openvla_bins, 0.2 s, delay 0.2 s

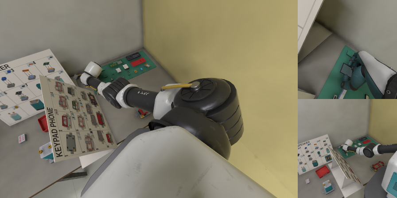R -382 -138 862, -5 51 86, -50 -76 42, 20, tips 17 21 107, 17 68 108, 6 44 72, -10 41 64, -21 39 58. Base. Head -50 60. Camera 684, 0 -50 -87

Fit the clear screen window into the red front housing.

129 126 122 128 128 128 48 128 128 128 128 128 128 128 128 128 128 128 128 128 128 128 128 128 128 128 128
